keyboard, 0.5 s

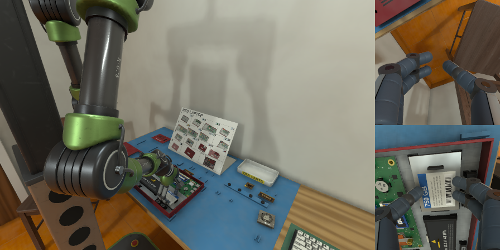R -76 614 588, 0 100 0, -67 0 -74, 42, tips 0 -30 145, 12 29 146, -12 29 146. L -593 545 1108, 0 100 0, -95 0 -30, 15, tips 0 16 146, 12 -16 147, -12 -16 146. Base. Camera 652, 0 41 91, 100 0 0

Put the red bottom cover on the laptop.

R> r18 z4 thumb 0 -2 0 index 0 1 0 middle 0 2 0 L> d1 w1 x1
